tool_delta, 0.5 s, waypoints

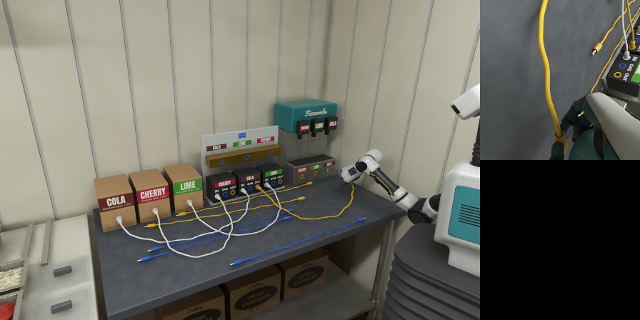R 573 672 1469, 23 64 73, -91 41 -7, 4, tips 18 33 106, 18 59 108, 6 45 63, -10 43 56, -22 42 51. Base. Camera 753, 0 35 94, 100 0 0

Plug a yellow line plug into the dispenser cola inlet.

R483510510497498486496t500507497i502491495m500500500r500500500l500500500 B500500500
